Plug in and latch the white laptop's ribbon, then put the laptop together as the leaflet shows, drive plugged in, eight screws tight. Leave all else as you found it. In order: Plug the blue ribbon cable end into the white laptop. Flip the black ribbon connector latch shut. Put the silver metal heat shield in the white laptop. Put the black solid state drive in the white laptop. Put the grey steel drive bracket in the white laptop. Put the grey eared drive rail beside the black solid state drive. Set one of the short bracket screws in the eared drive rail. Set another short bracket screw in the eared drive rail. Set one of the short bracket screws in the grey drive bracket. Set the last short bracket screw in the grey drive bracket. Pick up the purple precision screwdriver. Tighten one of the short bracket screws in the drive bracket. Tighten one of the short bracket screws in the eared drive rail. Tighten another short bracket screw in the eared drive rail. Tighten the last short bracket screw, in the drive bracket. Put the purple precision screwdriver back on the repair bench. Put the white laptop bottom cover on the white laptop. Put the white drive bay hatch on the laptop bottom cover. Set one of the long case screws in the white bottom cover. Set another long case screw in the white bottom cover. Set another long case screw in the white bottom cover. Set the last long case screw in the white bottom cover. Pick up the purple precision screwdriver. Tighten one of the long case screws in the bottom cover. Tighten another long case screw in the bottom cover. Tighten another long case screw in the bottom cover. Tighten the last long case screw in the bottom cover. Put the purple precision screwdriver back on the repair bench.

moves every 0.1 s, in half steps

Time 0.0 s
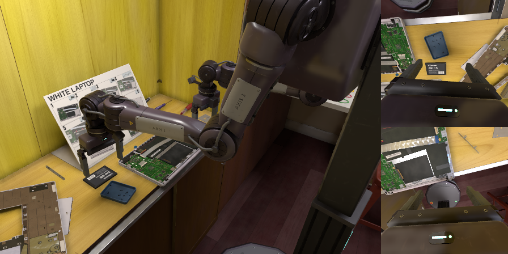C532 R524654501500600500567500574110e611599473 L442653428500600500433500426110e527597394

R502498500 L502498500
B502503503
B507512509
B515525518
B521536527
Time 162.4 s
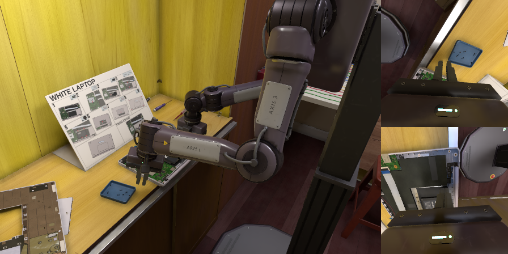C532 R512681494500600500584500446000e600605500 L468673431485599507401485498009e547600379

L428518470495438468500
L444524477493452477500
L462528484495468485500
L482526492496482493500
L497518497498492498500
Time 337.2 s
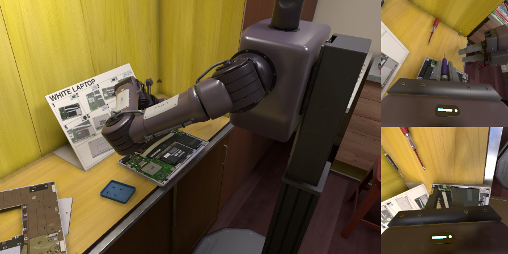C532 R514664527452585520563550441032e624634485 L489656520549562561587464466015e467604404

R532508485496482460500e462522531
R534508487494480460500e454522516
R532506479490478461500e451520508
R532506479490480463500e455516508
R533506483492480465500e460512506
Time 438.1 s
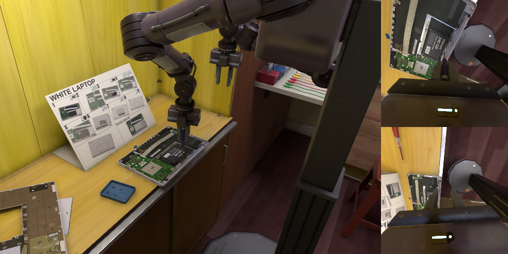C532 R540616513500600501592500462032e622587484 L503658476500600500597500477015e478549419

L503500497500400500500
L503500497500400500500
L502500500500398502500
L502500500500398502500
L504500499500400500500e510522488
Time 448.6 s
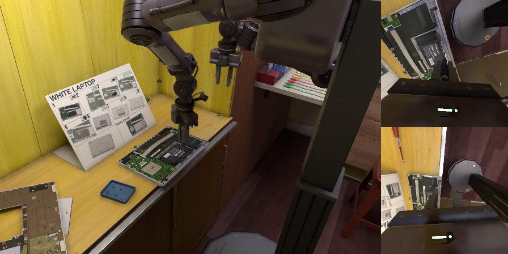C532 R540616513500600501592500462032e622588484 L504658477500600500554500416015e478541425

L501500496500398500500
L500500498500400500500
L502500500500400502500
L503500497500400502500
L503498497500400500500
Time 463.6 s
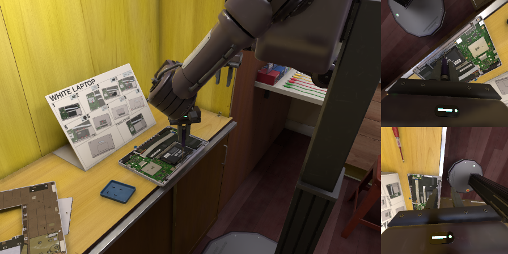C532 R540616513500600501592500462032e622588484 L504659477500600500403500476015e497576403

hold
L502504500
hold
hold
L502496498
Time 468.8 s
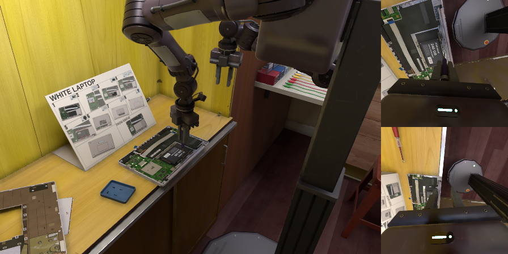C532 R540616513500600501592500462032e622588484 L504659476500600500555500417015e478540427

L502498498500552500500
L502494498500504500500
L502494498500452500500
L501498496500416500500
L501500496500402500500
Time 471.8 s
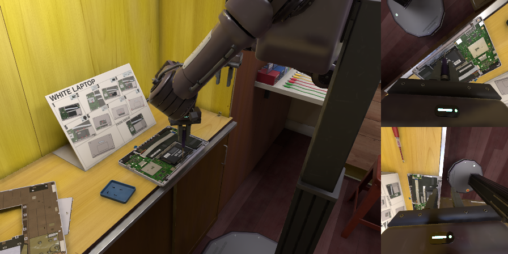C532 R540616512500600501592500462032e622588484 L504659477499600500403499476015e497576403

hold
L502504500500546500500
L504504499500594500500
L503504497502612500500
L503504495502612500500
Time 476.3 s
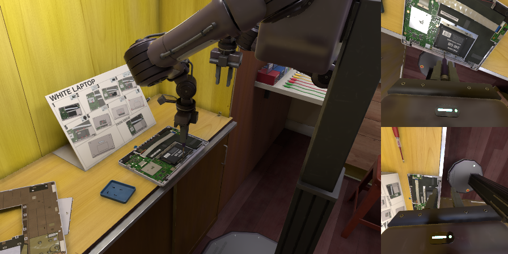C532 R540616513500600501592500462032e622588484 L504658476500600500528500596015e482560411

hold
hold
hold
hold
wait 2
L502494502500486500500
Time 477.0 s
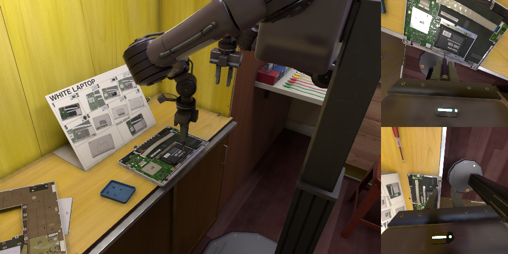C532 R540616513500600501592500462032e622588484 L504657476500600500526500596015e482559411

L505490505500470500500
L508492510500448500500e508508509
L509494514500428500500
L509496514500416500500
L512498516500410500500
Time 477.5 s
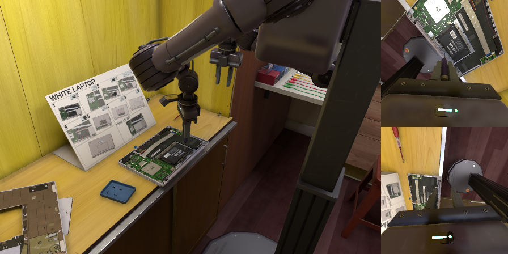C532 R540616513500600501592500462032e622588484 L506655479500600500474500597015e485563412

L511498514500408500500
L509498512500408500500
L509498512500408500500
L509500514500408500500
L509500514500410500500
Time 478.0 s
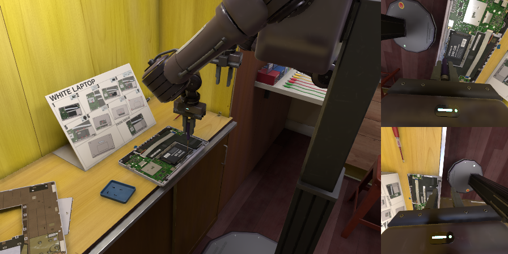C532 R540616513500600501592500462032e622588484 L509655484500600500406500534015e492570413

L509500514500414502500
L509500512500428502500
L508500510500442500500
L506504507500460500500
L505506505500476500500
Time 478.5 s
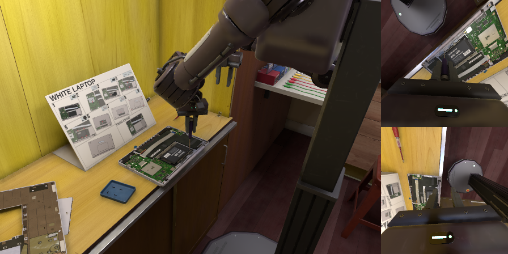C532 R540616513500600501592500462032e622588484 L510656487500600500402500479015e498574414

L502504502502488500500
hold
L502498498500500500500
hold
hold
hold
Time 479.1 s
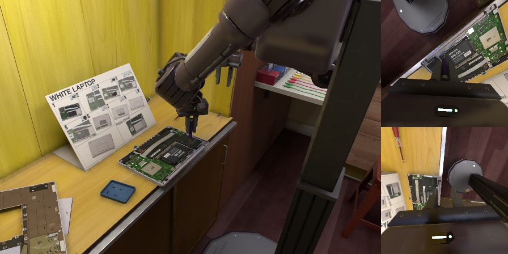C532 R540616513500600501592500462032e622588484 L511656488500600500403500476015e499575415

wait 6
L501506496
L501514494
L501514496
L502510498
L502504498
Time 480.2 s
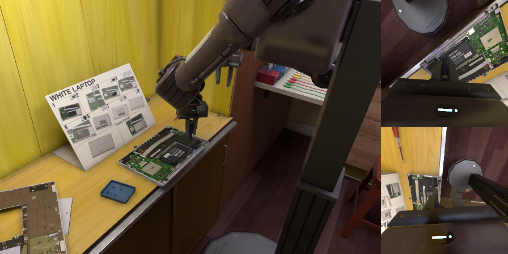C532 R540616513500600501592500462032e622588484 L510659487500600500403500476015e499575414

hold
hold
L502504498500542500500
L503504497500584500500
L503504495500600500500e470470513
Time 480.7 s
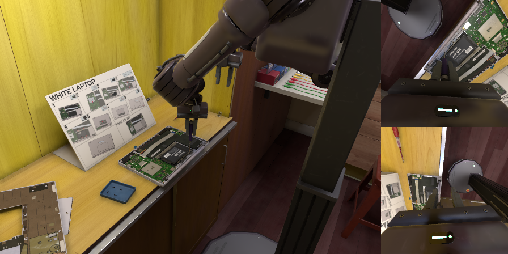C532 R540616513500600501592500462032e622588484 L511659487500600500400500507015e497573415

L501504496500602500500
L501504496500602500500
L501504496500602500500
L501504496500604500500
L501504496500604500500
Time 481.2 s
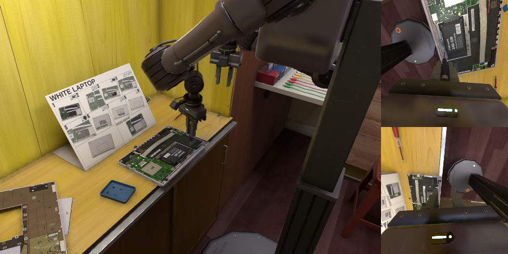C532 R540616513500600501592500462032e622588484 L511659487500600500440500580015e490565419

L501504496500604500500
L501504496500602502500
L501504496502602502500
L502504498500602500500
L500504498500602500500e488464529
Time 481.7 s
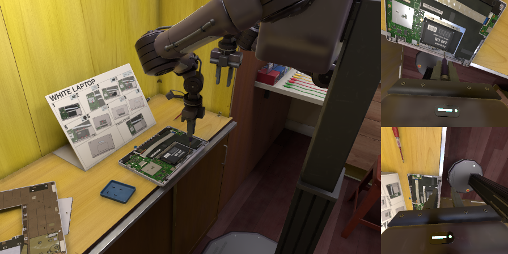C532 R540616512500600501592500462032e622588484 L511659486500600500540500592015e486557424

L500504498500604500500
L500504498502604500500
L502504498502602500500
L502504498502602500500
L502504498500602502500
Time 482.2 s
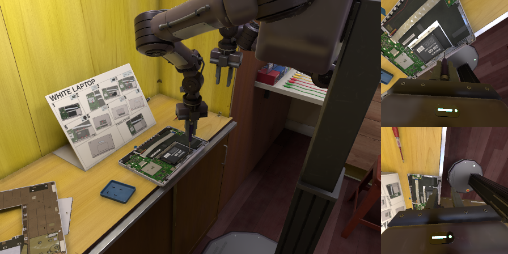C532 R540616513500600501592500462032e622588484 L510659486501600500598499520015e484548431

L502504500500602502500
L502504498500604500500
L500504498500604500500e504482518
L502504498500602500500e503498505
L502504498500602500500e502502502
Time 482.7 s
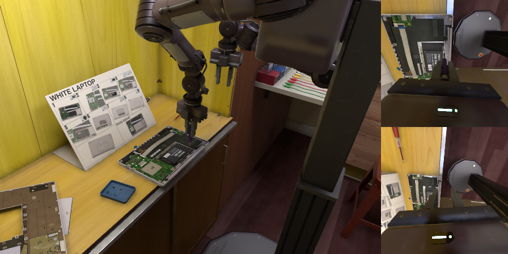C532 R540616513500600501592500462032e622588484 L510659487500600499579500438015e484542436

L502504498500596498500e503498503
L502500498500560498500
L502494498500514500500
L502494498500462500500
L501496496500420500500
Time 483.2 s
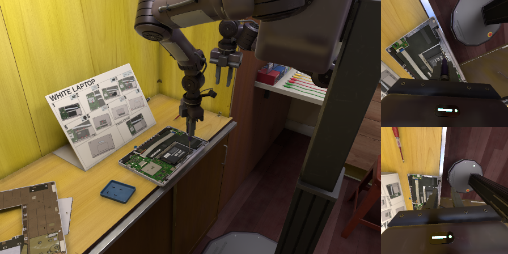C532 R540616513500600501592500462032e622587484 L510658487500600500547500412015e484541436

L503500493500402500500
L501500496500400502500
L502498498500400502500
L502498498500400500500
L502500500502400500500
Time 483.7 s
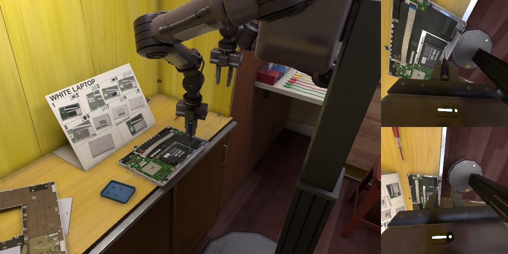C532 R540616513500600501592500462032e622587484 L510658486500600499597500477015e484551428

L502500498500400500500
L503500497500400500500
L504500499500398502500e509526486
L502500500500398502500
L502498500500400500500
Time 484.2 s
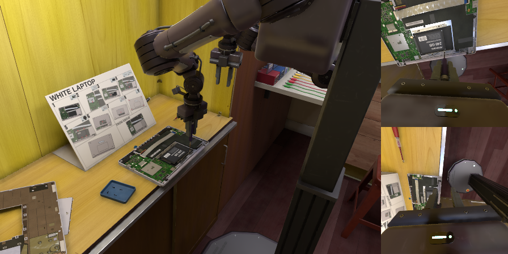C532 R540616513500600501592500462032e622588484 L511658486500600500568500573015e486559423

L502498498500400500500
L502500498500400500500
L502500500500398500500
L502500500500398500500
L502500502500400500500
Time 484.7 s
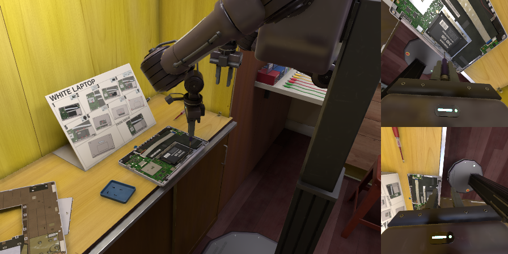C532 R540616513500600501592500462032e622588484 L511658487500600500479500598015e491567418

L502498500500400502500
L502498500500400502500
L500500500500400500500
L500500500500400500500
L502498500500398500500e523520491
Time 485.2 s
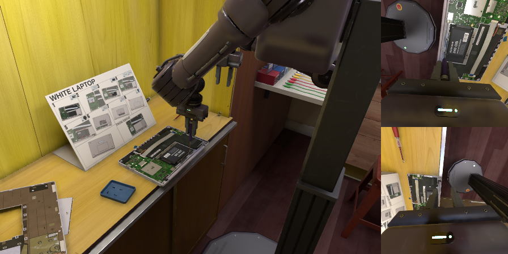C532 R540616513500600501592500462032e622588484 L511658487500600500412500548015e498574414

L500498498500398500500
L500500498500406500500
L502504498500442502500
L502506498
hold
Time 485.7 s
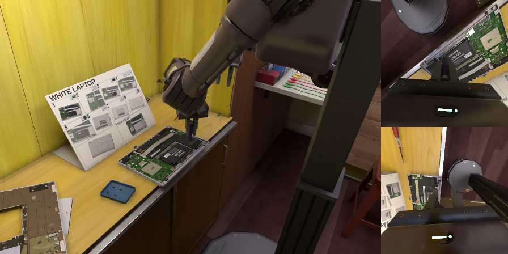C532 R540616513500600501592500462032e622588484 L511659487499600500403499476015e503578413

hold
hold
L500504498502542500500
L502504498502586500500
L502504498500602500500
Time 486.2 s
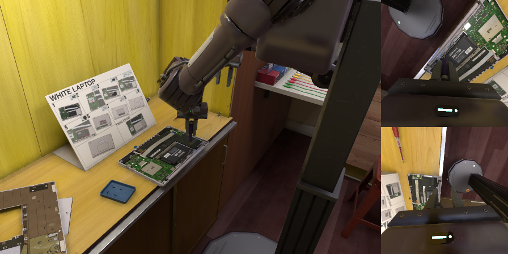C532 R540616513500600501592500462032e622588484 L511659487500600500400500506015e500576413

L502504500500604500500
L502504498500604500500
L502504498502604500500
L502504498502604500500
L503504497502604500500
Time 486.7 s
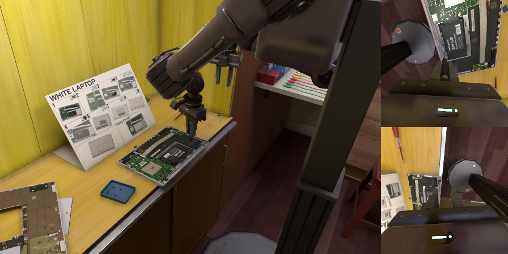C532 R540616512500600501592500462032e622588484 L511659487500600500447500585015e493569417

L503504497502604500500
L502504498502604500500
L502504498500604500500
L502504498500604500500
L502504498500606500500e482464520
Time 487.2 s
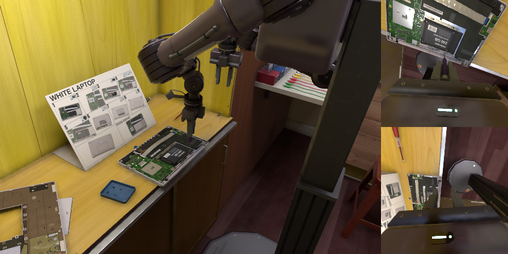C532 R540616513500600501592500462032e622588484 L511659487500600500539501592015e488562422

L501504496502604498500
L501504496502604498500
L502504498500604500500
L502504498500604500500
L502504498500604500500
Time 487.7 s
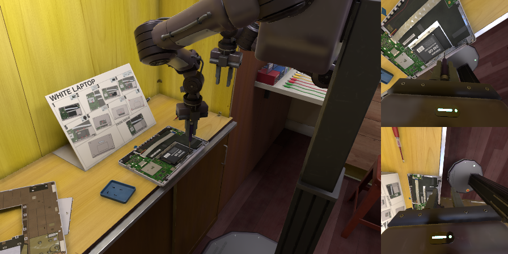C532 R540616513500600501592500462032e622588484 L510659487500600500598500521015e485553428

L502504498500604500500
L502504498500604498500
L499504496500604498500
L501504496500606500500
L502504498500606500500e503472522
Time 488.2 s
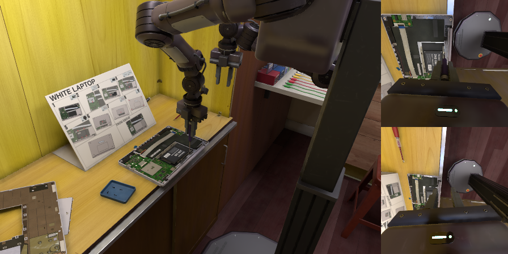C532 R540616513500600501592500462032e622588484 L510659487500600500573500432015e484543435

L500504498500598500500e503482516
L499500496500562498500
L499494496500516500500
L499494496500462500500
L501496496500420500500
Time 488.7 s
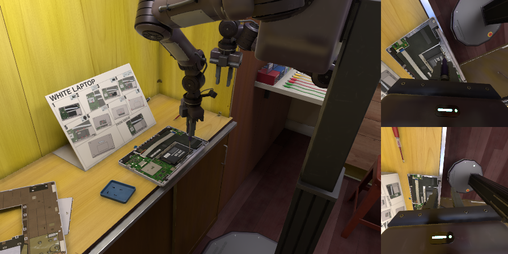C532 R540616513500600501592500462032e622588484 L510658487500600500547500412015e484541436

L501500494500402500500
L501500496500400500500
L502500498500400500500
L502498498500400502500
L502498498500400502500
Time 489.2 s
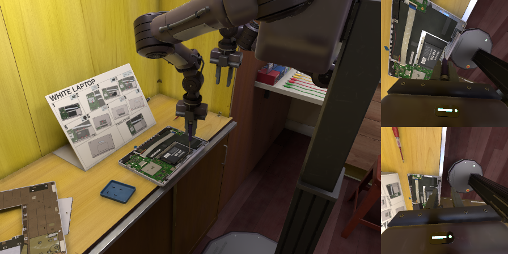C532 R540616513500600501592500462032e622588484 L510658486500600499597499477015e484551429

L502500498500398500500
L503500497500400500500
L503500497500400502500
L502500500500398502500e509522486
L502500500500398500500
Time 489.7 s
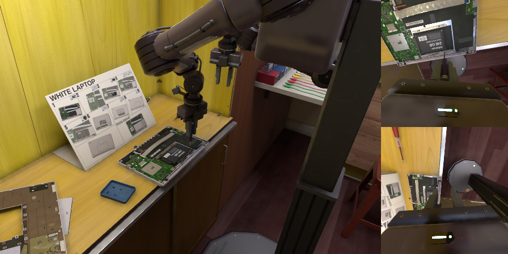C532 R540616513500600501592500462032e622588484 L511658486500600500568500573015e486559423

L502498500500400500500
L502498500500400500500
L502500500500400500500
L502500500500398500500
L500500500500400502500
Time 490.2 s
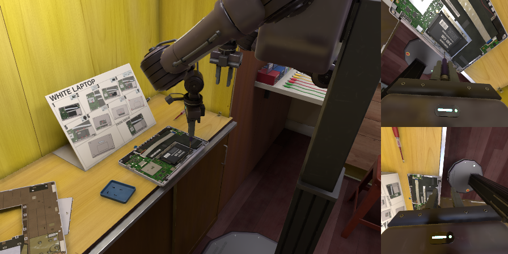C532 R540616513500600501592500462032e622588484 L511658487501600500489500599015e491567418

L500500500500400502500
L502498500500398500500
L502498500500398500500
L500498500500400500500
L500500500500400500500
